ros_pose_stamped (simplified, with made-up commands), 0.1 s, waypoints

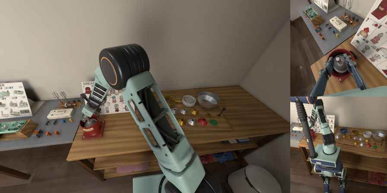R 485 477 176, 22 55 -81, 93 -38 -1, 40. Base. Camera 3 126 761, 74 -8 -67, -11 -99 0
pose: {position: {x: 0.4850, y: 0.4767, z: 0.1756}, orientation: {x: -0.789, y: -0.529, z: -0.256, w: 0.176}}
gripper: {position: 0.0399}
base: {forward: 0.0000, left: 0.0000, turn_left: 0.000}

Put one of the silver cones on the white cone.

pose: {position: {x: 0.4975, y: 0.4418, z: 0.2322}, orientation: {x: -0.790, y: -0.531, z: -0.254, w: 0.171}}
base: {forward: -0.0006, left: -0.0003, turn_left: 0.000}
